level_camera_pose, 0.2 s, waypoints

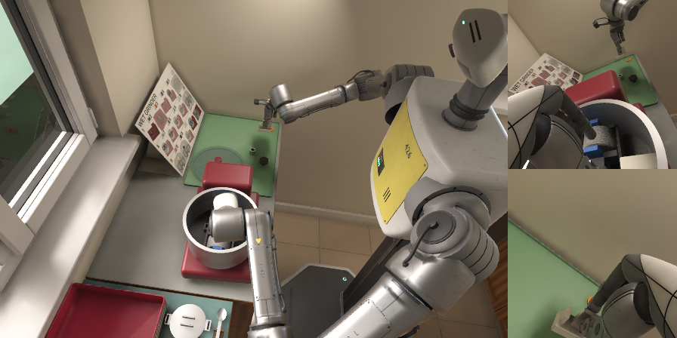R 134 968 1104, -8 99 -9, 4 10 99, 0, tips 17 41 133, 19 57 136, 7 47 73, -11 44 65. L 6 857 538, 11 98 14, 22 12 -97, 22, tips 14 -24 134, 17 -77 135, 7 -47 80, -11 -44 71. Base. Camera 1101, 6 76 65, 100 -8 0
R533742526492599491504510599000t500500500i500500500m500500500r500500500 L502714385511598514522512403022t500500500i500500500m500500500r500500500 B500500500

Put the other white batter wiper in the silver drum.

R528734513484596475494524597000t502519493i502479490m500500497r500501498 L499711383522595522537513408022
